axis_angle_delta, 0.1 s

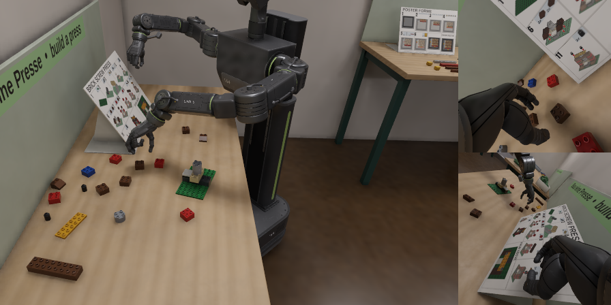R 310 -442 202, -1 -1 -100, 82 58 -1, 7, tips 15 26 91, 15 54 92, 5 37 63, -9 34 55, -18 33 50. L 564 -23 85, 8 13 -99, -83 56 0, 44, tips 12 -11 104, 20 -68 106, 5 -68 105, -8 -34 56, -18 -33 50. Base. Camera 1035 836 737, -60 -57 -56, -72 69 8

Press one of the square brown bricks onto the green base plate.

right position: 0.0 0.0 0.0; gripper: 0.7; thumb: 0.0 -0.1 0.0; index: 0.0 -0.1 0.0; middle: 0.0 0.0 0.0; ring: 0.0 0.0 0.0; little: 0.0 0.0 0.0
left position: 0.5 -0.8 -1.9; rotation: 0.39 -0.42 0.82 3.0; gripper: 4.4; thumb: 0.0 0.0 0.0; index: 0.0 0.0 0.0; middle: 0.0 0.0 0.0; ring: 0.0 0.0 0.0; little: 0.1 0.0 -0.1
base: 0.0 0.0 0.0
